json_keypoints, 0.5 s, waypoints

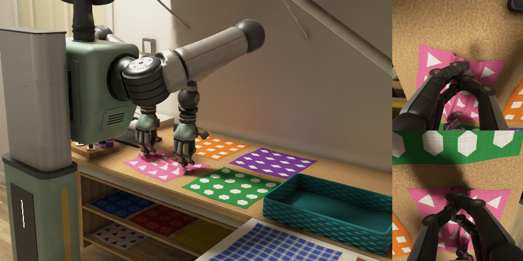R 398 -98 817, -4 0 -100, -100 -4 4, 0, tips 0 -2 143, 23 -12 141, 0 9 149, -23 -13 140. L 389 86 819, -3 0 -100, 100 3 -3, 0, tips 0 2 140, 23 12 140, 0 -7 149, -23 12 140. Base. Camera -742 -1072 1373, 74 61 -28, 64 -77 3
{"right": {"points": [403.2, -98.1, 937.0, 408.4, -97.6, 816.7, 388.4, -98.3, 817.5], "thumb": [0.0, -1.6, 143.3], "index": [23.0, -12.5, 140.5], "middle": [0.0, 8.8, 149.3], "ring": [-23.0, -12.6, 139.9]}, "left": {"points": [392.6, 85.8, 938.6, 399.1, 85.9, 818.4, 379.1, 85.2, 818.9], "thumb": [0.0, 1.6, 140.5], "index": [23.0, 12.3, 140.4], "middle": [0.0, -6.8, 149.3], "ring": [-23.0, 12.2, 140.1]}, "base": [0.0, 0.0, 0.000]}

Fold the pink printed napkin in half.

{"right": {"points": [403.4, -98.2, 949.7, 408.6, -97.7, 829.4, 388.6, -98.5, 830.2], "thumb": [0.0, -6.6, 144.3], "index": [23.0, 3.5, 146.5], "middle": [0.0, 4.8, 147.3], "ring": [-23.0, 3.4, 146.9]}, "left": {"points": [393.0, 86.5, 951.2, 399.6, 86.7, 830.9, 379.6, 86.0, 831.5], "thumb": [0.0, -11.4, 132.4], "index": [23.0, 13.0, 140.0], "middle": [0.0, 13.8, 139.5], "ring": [-23.0, 12.9, 140.0]}, "base": [0.1, -0.1, 0.000]}
